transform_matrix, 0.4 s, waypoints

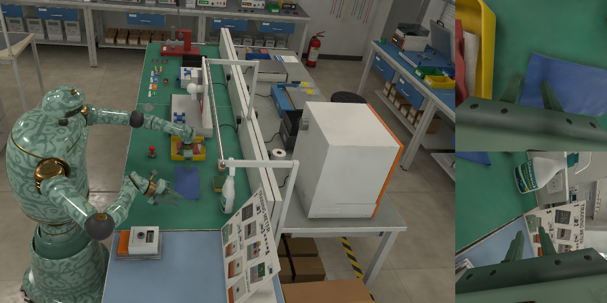R 576 -200 969, 87 0 -50, 50 -2 87, 30. L 640 228 815, 5 -10 -99, -2 -100 10, 42. Base. Camera 533 -1404 2107, 15 80 -58, 99 -12 9
right matrix: 0.006 0.500 0.866 0.576 1.000 -0.019 0.004 -0.200 0.018 0.866 -0.500 0.969; gripper: 0.030
left matrix: 0.999 -0.016 0.051 0.640 -0.011 -0.995 -0.099 0.228 0.052 0.099 -0.994 0.815; gripper: 0.042
base: 0.000 0.000 0.000

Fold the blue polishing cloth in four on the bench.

right matrix: 0.007 0.504 0.864 0.576 1.000 -0.019 0.003 -0.199 0.018 0.864 -0.504 0.969
left matrix: 0.998 -0.026 0.051 0.638 -0.021 -0.996 -0.091 0.229 0.053 0.090 -0.995 0.813
